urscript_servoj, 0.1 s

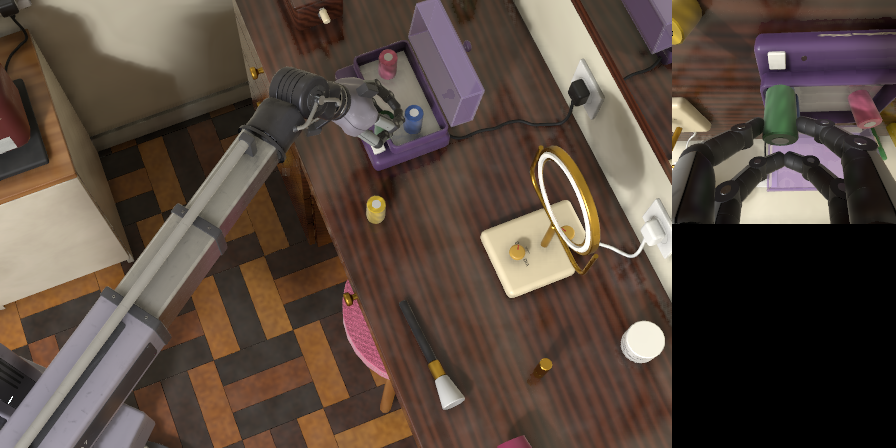R joints -81 134 134 -25 -60 -47, 279 847 909, 44 44 -78, -70 71 0, 27, tips 18 -25 147, 18 18 146, -18 6 142, -18 -6 142. Torso joints 771. Camera 530 106 2505, -15 31 -94, 92 40 -2
servoj([-1.4099, 0.134, 0.134, -0.4390, -1.0413, -0.8207])
rq_move(201)
set_thumb([0.018, -0.025, 0.147])
set_index([0.018, 0.018, 0.146])
set_middle([-0.018, 0.006, 0.142])
set_ring([-0.018, -0.006, 0.142])
set_torso([0.771])

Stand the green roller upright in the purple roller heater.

servoj([-1.4658, 0.155, 0.155, -0.4968, -1.0936, -0.7013])
rq_move(231)
set_thumb([0.018, -0.005, 0.140])
set_index([0.018, -0.006, 0.135])
set_middle([-0.018, -0.006, 0.136])
set_ring([-0.018, 0.006, 0.136])
set_torso([0.770])
